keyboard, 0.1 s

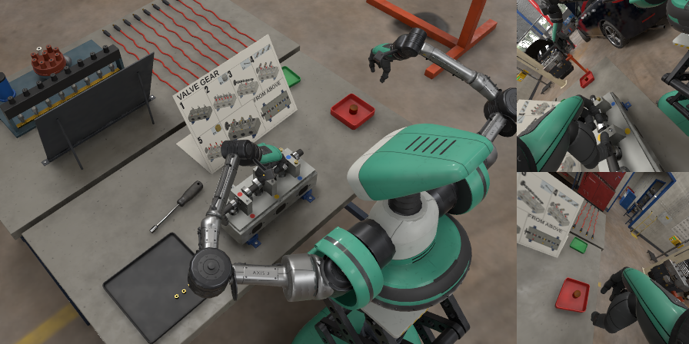R 362 1154 1270, 0 100 0, -43 0 90, 23, tips 15 21 125, 15 73 125, 6 44 74, -10 40 66, -21 39 59. L 15 1214 909, 1 100 0, -73 1 -68, 8, tips 18 -30 106, 18 -63 108, 6 -43 74, -10 -41 66, -21 -39 60. Base. Camera 1404, -1 80 61, 100 2 0

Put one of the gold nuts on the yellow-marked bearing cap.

R> x1 L> a16 s18 q6
